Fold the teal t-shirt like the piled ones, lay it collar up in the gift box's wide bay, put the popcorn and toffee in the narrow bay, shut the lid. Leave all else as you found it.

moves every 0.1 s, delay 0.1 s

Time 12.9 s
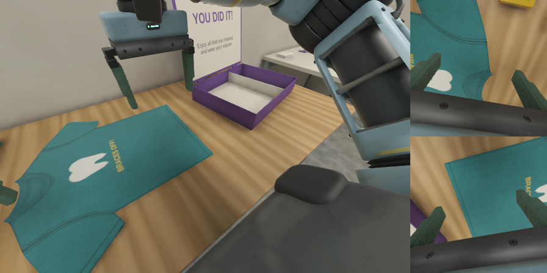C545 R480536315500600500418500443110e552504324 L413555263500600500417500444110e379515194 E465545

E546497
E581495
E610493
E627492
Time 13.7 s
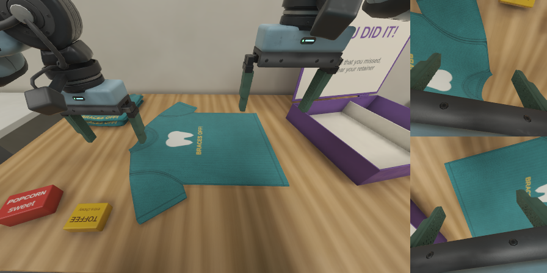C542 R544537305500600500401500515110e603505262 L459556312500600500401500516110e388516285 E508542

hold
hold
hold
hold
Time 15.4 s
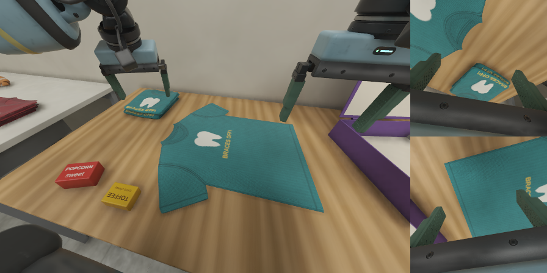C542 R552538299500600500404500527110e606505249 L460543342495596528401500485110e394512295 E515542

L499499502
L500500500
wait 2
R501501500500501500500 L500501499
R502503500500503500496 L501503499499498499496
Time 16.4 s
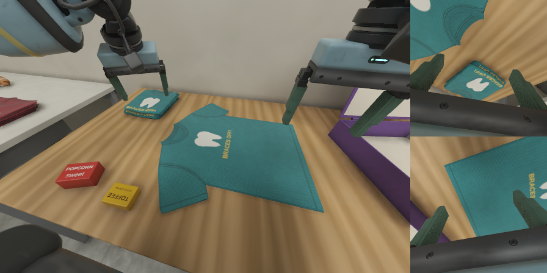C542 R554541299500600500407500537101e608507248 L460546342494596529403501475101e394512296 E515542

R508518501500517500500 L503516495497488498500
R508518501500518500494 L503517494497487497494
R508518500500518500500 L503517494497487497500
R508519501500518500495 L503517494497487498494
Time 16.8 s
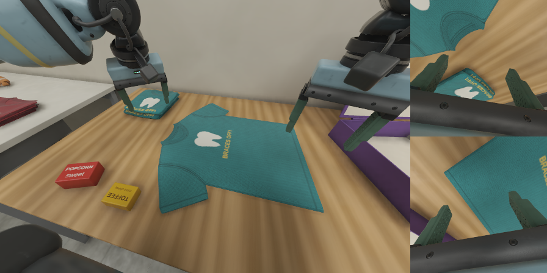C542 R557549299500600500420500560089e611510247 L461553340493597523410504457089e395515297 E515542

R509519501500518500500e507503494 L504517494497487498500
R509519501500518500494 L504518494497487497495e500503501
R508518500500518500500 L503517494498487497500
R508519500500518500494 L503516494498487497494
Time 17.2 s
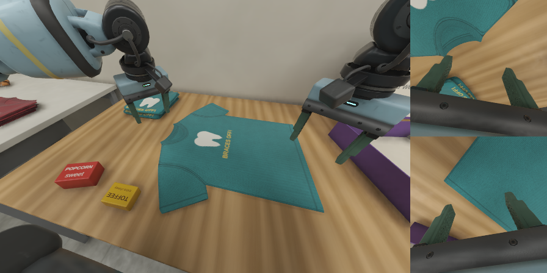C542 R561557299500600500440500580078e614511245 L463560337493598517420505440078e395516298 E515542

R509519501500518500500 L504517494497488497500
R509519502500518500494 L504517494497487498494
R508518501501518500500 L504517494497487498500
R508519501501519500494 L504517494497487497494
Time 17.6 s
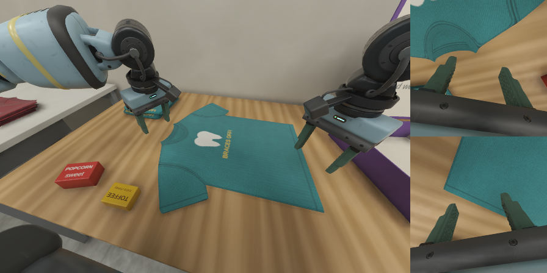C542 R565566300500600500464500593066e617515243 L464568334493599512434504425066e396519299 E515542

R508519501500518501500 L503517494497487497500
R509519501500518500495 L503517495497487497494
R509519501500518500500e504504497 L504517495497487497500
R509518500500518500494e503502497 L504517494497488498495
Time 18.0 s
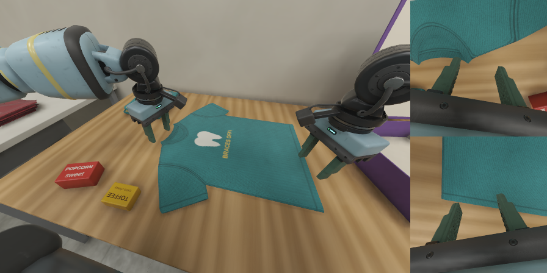C542 R568574300500600500491500600055e619518242 L466575332496600506451503413054e395523300 E515542

R508517501500518500500 L504516494497488498500
R507517501500516500497 L504515495498488497497
R506514501500513500500 L503512496498490498500
R505511500500510500500 L502510497498493498500
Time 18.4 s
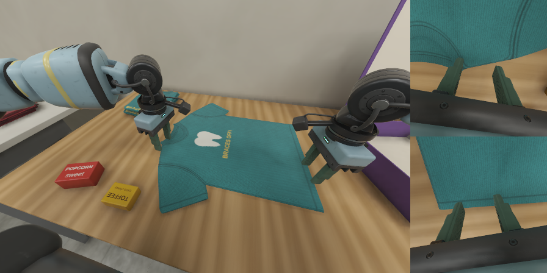C542 R571581300500600500514500599046e620520242 L467581330498600502465501406046e395525301 E515542

R503507500500507500500 L502506498499495499500e500500500
R502504500500504500500 L501503499e501498500
R501502500500502500500 L500501499500499500500e500500500
Le500500500
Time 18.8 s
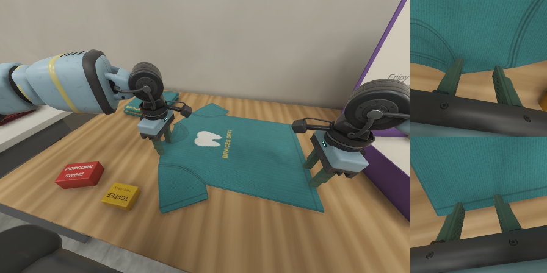C542 R573584300500600500526500597046e621521241 L468584329500600500473500404046e395526301 E515542

hold
hold
R500501500 L500501501
R500505500 L500505501
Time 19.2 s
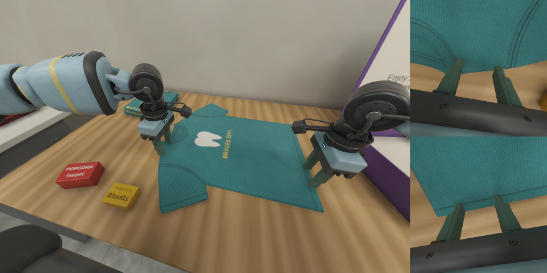C542 R573585300500600500526500596046e621521241 L468585329500600500474500404046e395526301 E515542

R500510500 L500510500
R500512500 L500512500
R500511500 L500511500
R500509500 L500510500
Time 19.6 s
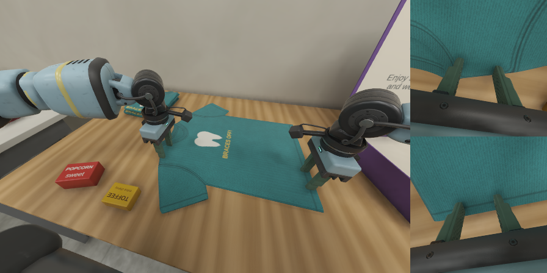C542 R573589300500600500526500597046e621523242 L468589329500600500474500404046e395528302 E515542

R500508500500500500497 L500508500500500500497
R500507500500500500496 L500508499500500500496
L500507500
R501505501500500500503 L500505500499500500503
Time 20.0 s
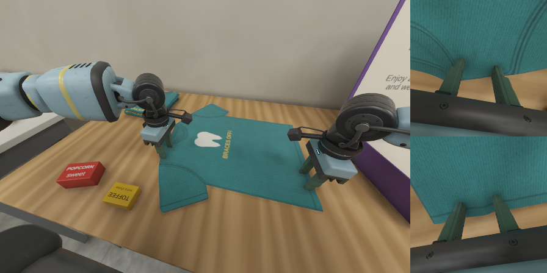C541 R573590301500600500526500597042e621524243 L468590329500600501474501404042e395529302 E515542

R501504501
L500504500
R500503500
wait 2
R500503500500500500494 L500503500499500501494
hold
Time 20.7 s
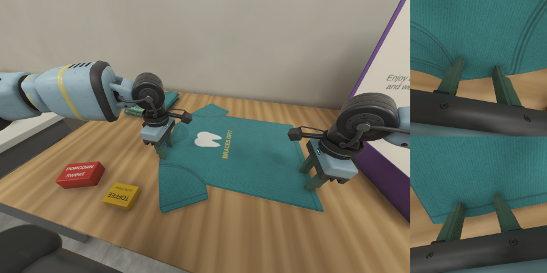C542 R573590301500600500526500597045e621524242 L468590329500600500474500404045e395529302 E515542

hold
L499503500500500500500
R501503501500500500495 L499504500500500500495
hold
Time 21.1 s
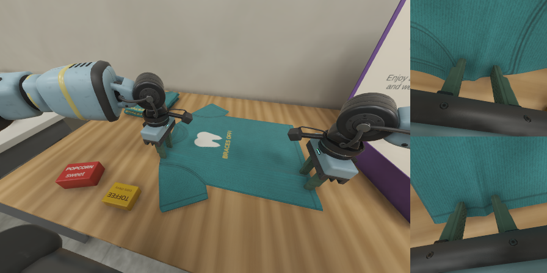C542 R573590301500600500526500597035e621524242 L468590329500600501474501403035e395529302 E515542

L500503500
hold
R501503500500500500494 L500504500499500500494
hold
hold
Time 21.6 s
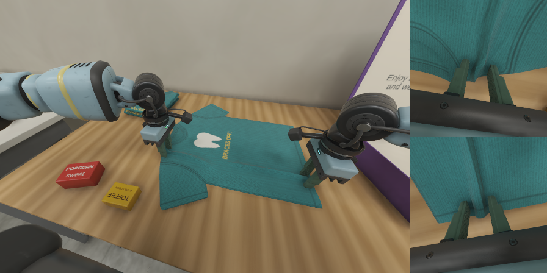C542 R573590301500600500526500597029e621524242 L468590329500600500474500403029e395529302 E515542

hold
R500503500499500500495 L499503500500500501495
hold
hold
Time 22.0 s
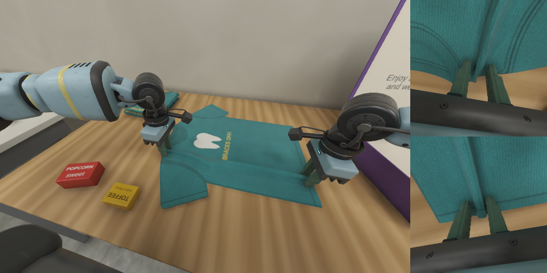C542 R573590301500600500526500597024e621524242 L468590329500600501474501403024e395529302 E515542

hold
R501504501500500500495 L500504500499500500495
hold
R500503500
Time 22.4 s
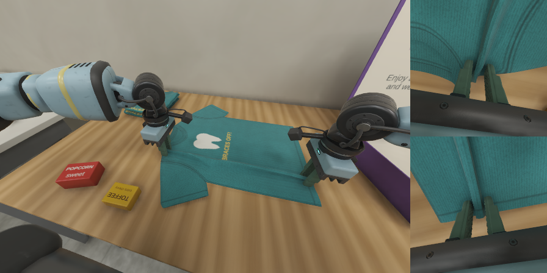C541 R573590301500600500526500597019e621524242 L468590329501600500474500403019e395529302 E515542

hold
R500503500500500500495 L499503499499501501495
hold
L500504500500500500500
hold
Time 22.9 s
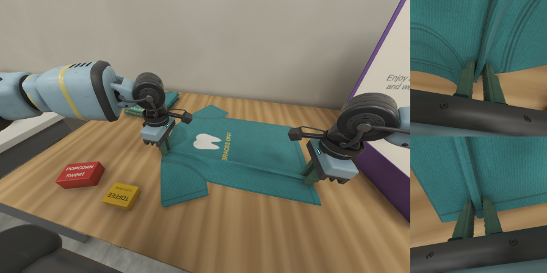C542 R573590301500600500526500597015e621524242 L468590329500600500473500404015e395529302 E515542

R501503500500500500495 L499504500499500500495
hold
hold
hold
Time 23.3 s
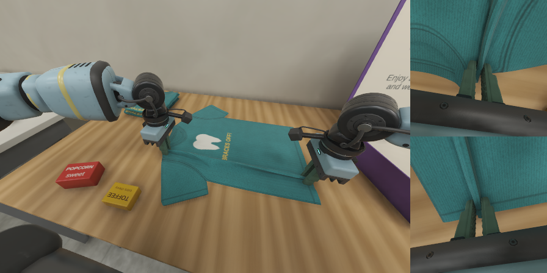C542 R573590301500600501526499597010e622524242 L468590329501600500473500404010e395529302 E515542

R500504500499500500497 L499503500500500501497
hold
R500503500 L500504499
hold
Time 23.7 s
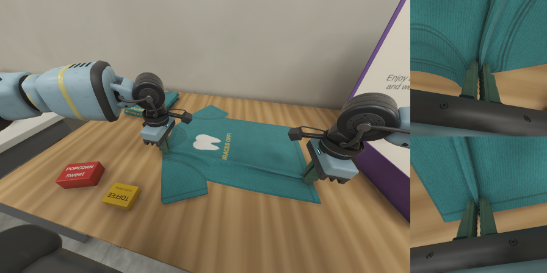C542 R573590301500600500526500596006e621524242 L468590329500600501473501404005e395529302 E515542

hold
hold
L499503500
hold
hold
hold
L499504500
hold
hold
R500504500
hold
R500503500
hold
hold
hold
hold
hold
hold
hold
hold
hold
R500504500
hold
R500503500
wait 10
R500504500
hold
R500503500
hold
hold
hold
hold
hold
hold
hold
hold
R500504500
hold
R500503500
hold
hold
hold
hold
hold
hold
R501501500 L499501500
R501498500 L499497500
R501491501500500499495 L500491501
R501484502 L500485502
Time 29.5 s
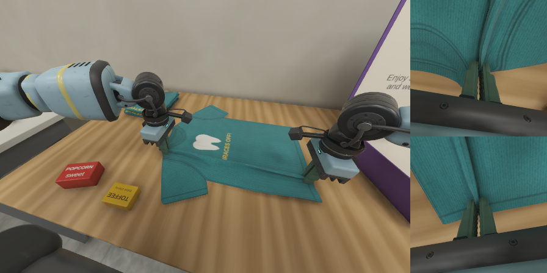C542 R573589300500600500526500597005e621523242 L468589329500600500473500404005e395528301 E515542

R501479504500500500500 L500479504499500500500
R502476505 L500476505
R503474507 L501475507
R503474508 L501474509
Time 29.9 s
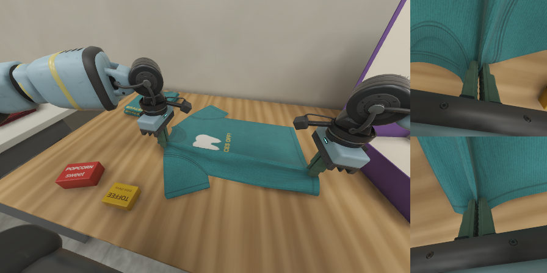C542 R574580302500600500526500597003e620520242 L468579331500600499474499404005e396525301 E515542

R503475511 L502475511
R503475513 L503476513
R504475515e490488506 L504476514
R504477516e489488507 L504477516e514487502
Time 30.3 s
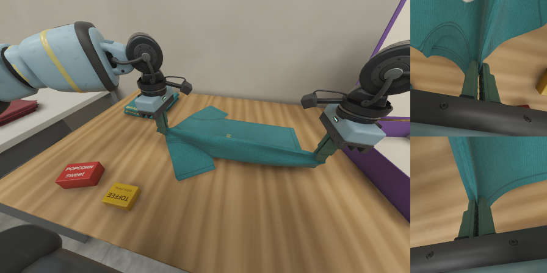C542 R576568307500600500526500597003e617516244 L469568336500600499473499404005e401521302 E515542

R504479517 L504479517
R504481517 L504481517
R505482518 L505482518
R505483519500500499500 L505483519
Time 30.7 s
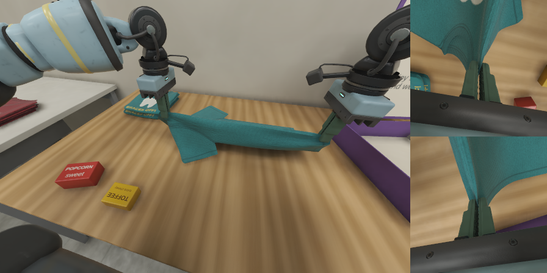C542 R577559315500600500526501597003e612512248 L471559343500600499474499404005e407516303 E515542

R505484521 L505485521
R505485522 L505487522
R506487523 L506488523
R506489524 L506489524
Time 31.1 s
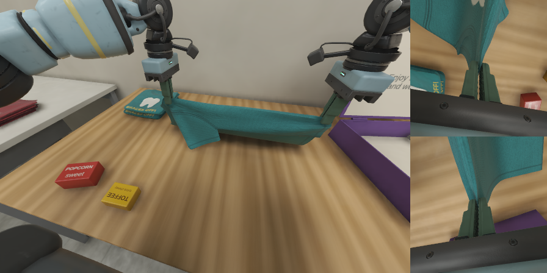C542 R580553323500600499526501597003e606511252 L474553351500600499474499404005e414515305 E515542

R506491522 L505491521
R505493517 L503494517
R503496512 L502496512
R502498507 L502497507500499500500
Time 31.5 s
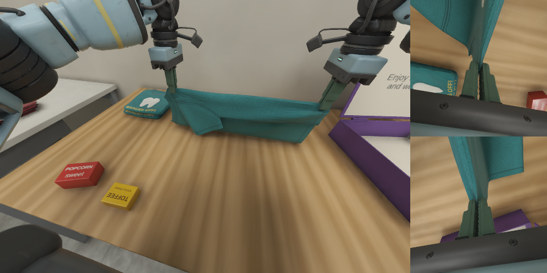C542 R582548332500600499526501597003e596511260 L476549361500600499474499404005e426514306 E515542

R501499503
L500500501
hold
hold
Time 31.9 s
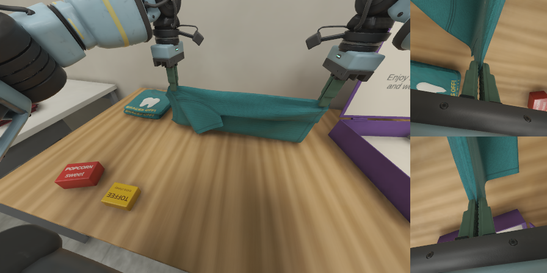C542 R583548334500600499526501597003e595511261 L477548362500600499474499403005e427514307 E515542

hold
hold
hold
hold
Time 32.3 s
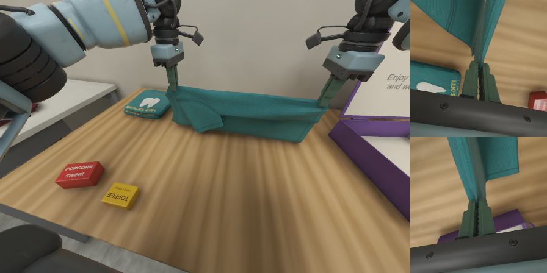C542 R583548334500600499526500597003e595511261 L477548362500600499474499403005e427514307 E515542

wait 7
R500500499 L500500499
R499501497501500500500 L499501497501500500500
R498503494 L498502494
R498504491502500500500 L498503491502500500500
R497506488502500500500 L497505488502500499500
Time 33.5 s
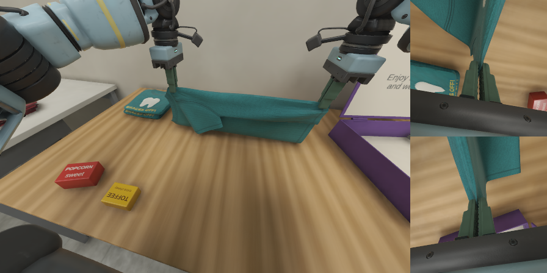C542 R582549331501600501526498597003e599511258 L476549360500600501474501403005e422514306 E515542

R497507485502500500500 L496507485502501499500
R496510483503500499500e519498484 L495510483503501499500
R496511482503500499500e518497483 L496511482504500500500
R496513482503500500500 L496512482503500500500e479501494
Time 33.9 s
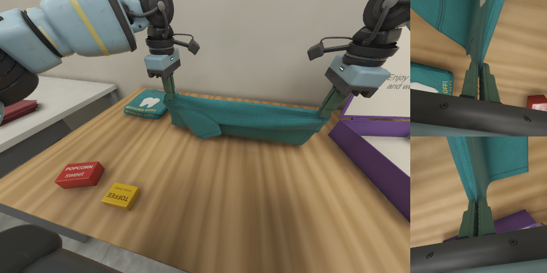C542 R580553324502600506526494596003e607510251 L474553353501600506474506404005e412515304 E515542

R496514483503500500500 L496513484503500499500e479501493
R496516484503500499500 L496515485503500499500
R496516485503500499500 L496516486503500499500
R497518487 L496518486503500499500
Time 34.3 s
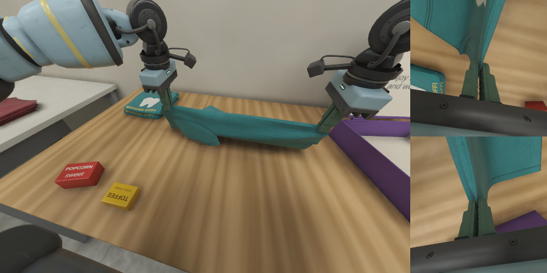C542 R578560317503599511526489596003e614512245 L472560346503599511474511404005e404516302 E515542

R497519487502500500500 L496519487502500499500
R497519487503500499500 L497519487502500499500
R497518487504500499500 L497519487503500500500
R497518486503500499500 L496518487503500500500
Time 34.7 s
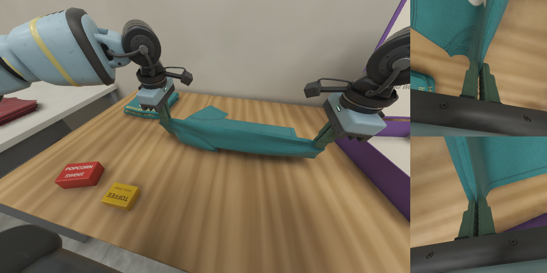C542 R576568312504599515526484595003e619515241 L470568340504599515474515405005e397520300 E515542

R497518485503500500500 L496517486503500499500
R496517486504500500500 L496516485504500499500
R496516485504500499500 L496516485504500499500
R496516484504500498500 L497516485504500499500
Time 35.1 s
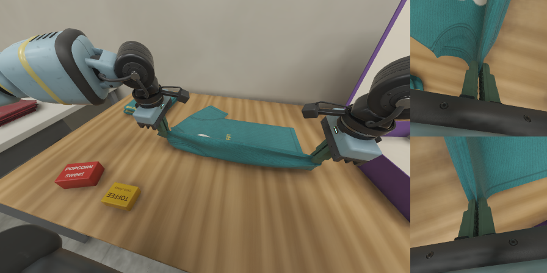C542 R575576305505598521526479594003e623518237 L469575334505598520474521406005e392524298 E515542

R496515484504500499500 L496516484504500499500
R496514484504500499500e507503490 L496514483504500499500e489503494
R496513483504500499500e506502490 L495513483504500499500e489502494
R496512482504500499500e507503490 L495511483504500499500
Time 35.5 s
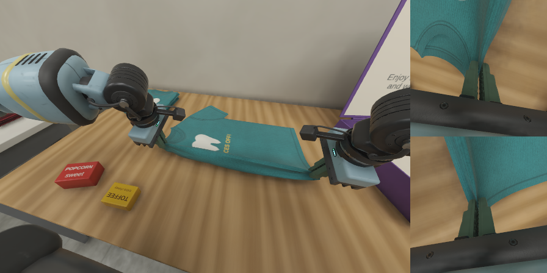C542 R573582298507596527525472593003e626520233 L467582327507596527474528407005e387526296 E515542

R496511481503500499500 L495510482503500499500
R496509482503500499500 L496509482503500499500
R496507484503500499500 L496508484503500499500
R497505487 L496506487
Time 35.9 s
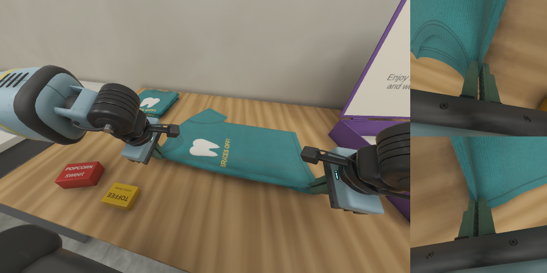C542 R571586290508595532525467591003e628522230 L465586319509595531475533409005e383528293 E515542

R498504490501500500500 L497503490501500500500
R499503493501500500500 L498502493501500500500
R499502495 L499502496
R500501498501500499500 L500501498
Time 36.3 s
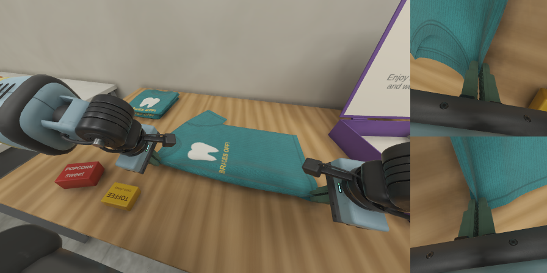C542 R570587287508594533525466591003e629523228 L464587316509594533475534409005e381529292 E515542

hold
R500500500500500500500
hold
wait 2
R500500500500500500517 L500500500501500500515
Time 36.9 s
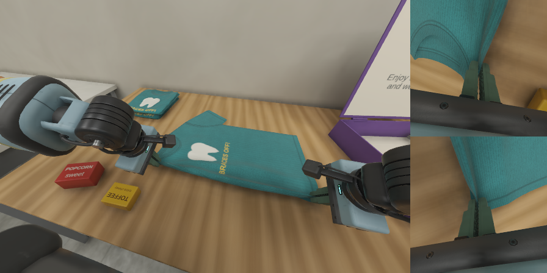C542 R570587287509594533525465591003e629523228 L464587315509594533475534409005e381529292 E515542

R500499498 L499499499501499500500
R499497497500500500531 L499498497500499500526
R499497496 L500497496
R499497496500500500511 L499497496500500500511
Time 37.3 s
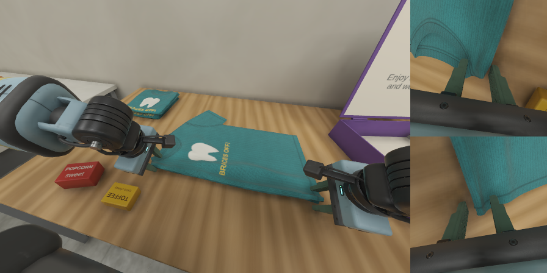C542 R570587286509594533525466591040e629523228 L464587314509594533476534409041e381529292 E515542

R499497495 L499497495
R498496495499500500500 L499496495
R498493494498500500500 L499493494498500500500
R499489495496500501500 L499489494496500501500
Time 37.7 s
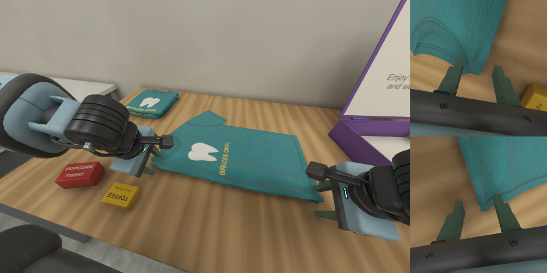C542 R569585283509594532525467591045e629522227 L463584312509594532476534409045e380528291 E515542

R500485497494500502500e500500500 L499485497494500502500e504489499
R501483502492500502500 L500484502492500502500
R502484508491500502500 L502485508491500502500
R502486513491500502500 L503486512491500502500
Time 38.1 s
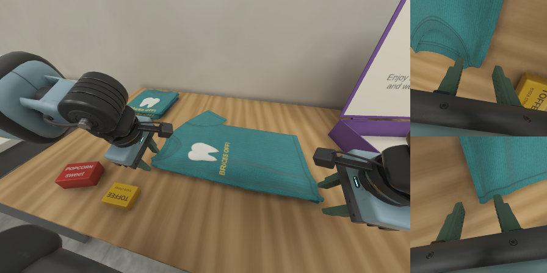C542 R569578284506598521525478594045e628520228 L463578313506597522475523406045e382524292 E515542

R502493510 L503492509
R501498504 L502497503498500500500
R500500499500500500500 L500500500
hold
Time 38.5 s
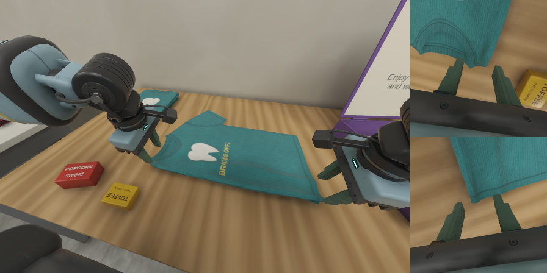C542 R570576287504598517526483595045e627520230 L464575315505598517475518405045e384523293 E515542

R500500500
L500500500
R501500501
hold
hold
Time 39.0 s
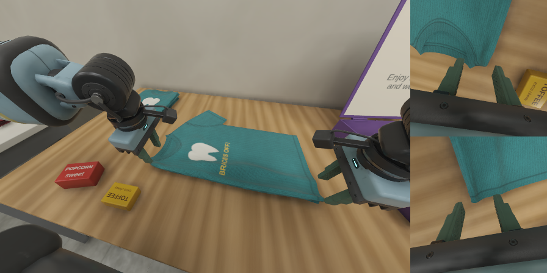C542 R570576287504598517526483595045e627520230 L464576315505598517475518405045e384523293 E515542

hold
R501500504 L501500505
R503500511499500500500 L502500511499500501500
R504501520497500501500 L505501519498500501500
R506501527496500501500 L507501527497500501500
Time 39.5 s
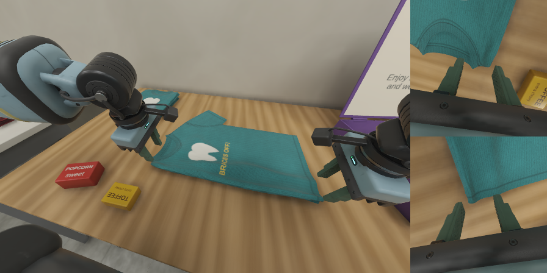C542 R571576290504599515526484595045e626520232 L465576318504599516475517405045e387523295 E515542

R507501532497500501500 L508501532496500501500e519498512
R507501533497500501500 L509502532496500501500e521496512
R508502533496500501500 L509502532496500501500
R508502532496500501500e486501520 L508502532496501501500
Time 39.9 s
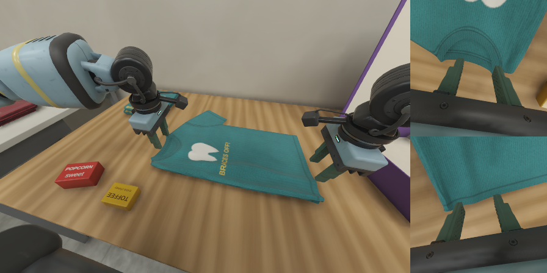C542 R574576304502600510526490596045e621521241 L469576332502599510475510404045e395523300 E515542

R507503532497500501500e485499519 L508503532497501501500
R507504531497500500500 L508504531497500501500
R507508531497500500500 L507508530497500501500
R507512530 L507512530498500501500
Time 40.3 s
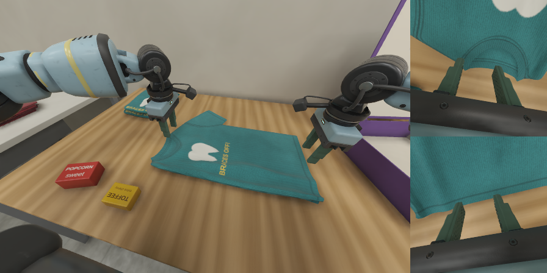C542 R578578317501600503526497596045e614523250 L472578346501600504474504404045e406524305 E515542

R507515528499500500500 L507515529498500500500
R507516525498500501500 L506516525498500500500
R505513519 L504513518
R503508512 L503509511
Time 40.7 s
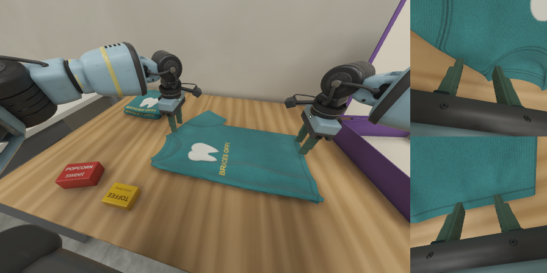C542 R581585329500600500526500597045e608527258 L475584357500600500474500404045e415529309 E515542

R501503505 L501504505500499500500
hold
hold
hold
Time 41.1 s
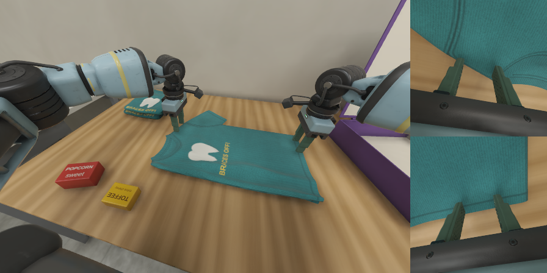C542 R581586331500600500526500597045e607528259 L476586359500600500474500403045e416529309 E515542

L500500500
R500504500499500500500 L500505500
R500509500 L500509500
R500512500 L500511500
R500510500 L500511500
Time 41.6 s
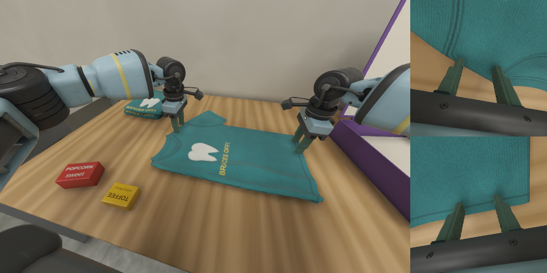C542 R581589331500600499526501597045e607530259 L476588359500600500474500403045e416531310 E515542

R500508500 L500509500
R500507500 L499508500
L500507500
R500506500 L500506500
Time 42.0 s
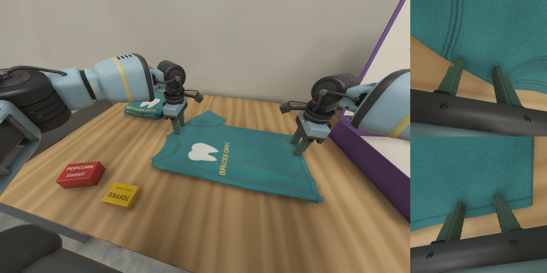C541 R582590331500600500526500597045e607530259 L476590360500600500474501403045e416531310 E515542

R500505500 L500505500
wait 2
R500504499500500500493 L499504499500500501494
R500504498 L499504498
R499504497500500500490 L499504498500500500490
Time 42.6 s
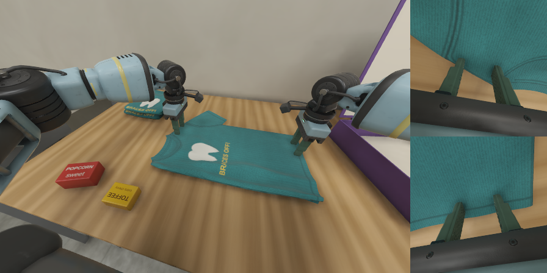C542 R581590331500600500526500597038e607530259 L476590359500600501474500403039e416531310 E515542

R499504498 L499504498
R499504498500500500494 L499504498500500500497
R499504497 L499504497
R500504497499500500495 L499504497500500501494
